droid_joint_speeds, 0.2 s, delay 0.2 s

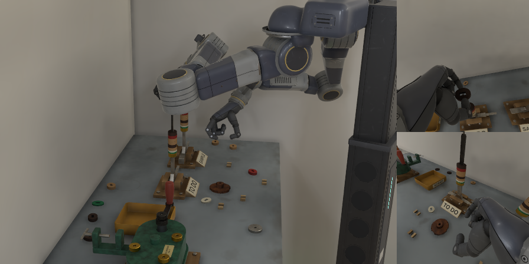R joints 62 40 -100 102 66 -55 5, 374 -12 134, -33 38 -86, 76 65 0, 24, tips 16 20 106, 16 74 108, 7 43 74, -10 40 66, -21 39 60. L joints 51 77 -88 124 38 -90 114, 472 153 299, 24 -32 -91, -80 -60 0, 14, tips 17 -26 107, 17 -65 108, 7 -45 63, -10 -43 56, -22 -42 51. Torso joints 660. Base. Camera -433 1482 782, 49 -80 -34, -85 -52 1

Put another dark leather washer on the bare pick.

[0.00, 0.00, 0.00, 0.00, 0.00, 0.00, 0.00, 0.75, 0.000, 0.000, 0.000, 0.000, 0.000, 0.000, 0.000, 0.000, 0.000, 0.000, 0.000, 0.000, 0.000, 0.000, 0.000, 0.05, -0.19, -0.29, -0.05, -0.31, 0.14, 0.05, 1.00, 0.000, 0.000, 0.000, 0.000, 0.000, 0.000, 0.000, 0.000, 0.000, 0.000, 0.000, 0.000, 0.000, 0.000, 0.000, 0.000, 0.000, 0.000, 0.00]
